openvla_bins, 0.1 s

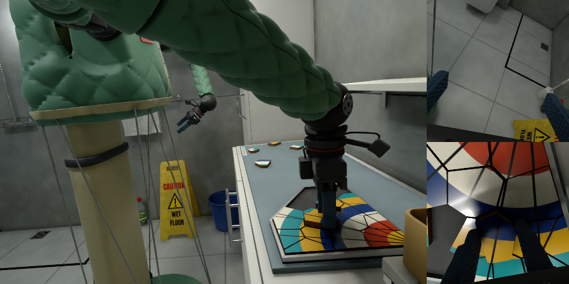R 216 138 484, 11 97 20, -22 22 -95, 41. L -186 -80 1383, -77 62 14, -14 -38 91, 110. Camera 305, -11 -97 -20

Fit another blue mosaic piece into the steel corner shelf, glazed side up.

128 129 128 128 128 128 74 128 128 128 128 128 128 255
